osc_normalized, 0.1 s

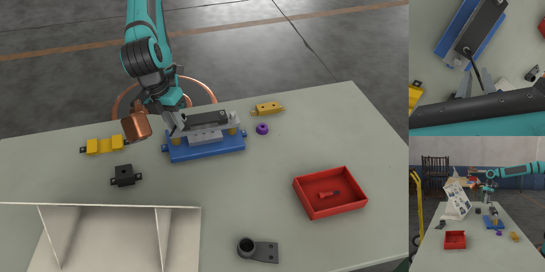R 663 -111 144, 19 23 -95, 73 62 30, 23. Base. Camera 1306 -265 810, -63 23 -74, 37 93 -3

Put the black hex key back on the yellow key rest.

[0.004, -0.004, 0.001, 0.076, -0.088, 0.004, 0.59, 0.000, 0.000, 0.000]
